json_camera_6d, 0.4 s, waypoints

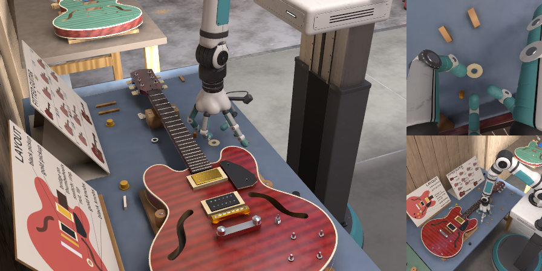R 31 -8 1368, 3 83 56, -86 30 -40, 44, tips 0 -32 133, 111 -36 131, 17 24 132, -17 24 132, -113 -36 129. Base. Camera 802, -3 -83 -56
{"arm": {"position": [0.031, -0.008, 1.368], "rotation": [0.503, 0.473, -0.724, -0.864, 0.304, -0.401], "gripper": 0.044, "thumb": [0.000, -0.032, 0.133], "index": [0.111, -0.036, 0.131], "middle": [0.017, 0.024, 0.132], "ring": [-0.017, 0.024, 0.132], "little": [-0.113, -0.036, 0.129]}, "base": [0.000, 0.000, 0.000]}

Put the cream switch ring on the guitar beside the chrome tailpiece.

{"arm": {"position": [0.031, -0.006, 1.369], "rotation": [0.495, 0.476, -0.727, -0.868, 0.300, -0.395], "gripper": 0.043, "thumb": [0.000, -0.030, 0.133], "index": [0.110, -0.036, 0.132], "middle": [0.018, 0.024, 0.132], "ring": [-0.017, 0.024, 0.132], "little": [-0.113, -0.036, 0.129]}, "base": [0.000, 0.000, 0.000]}
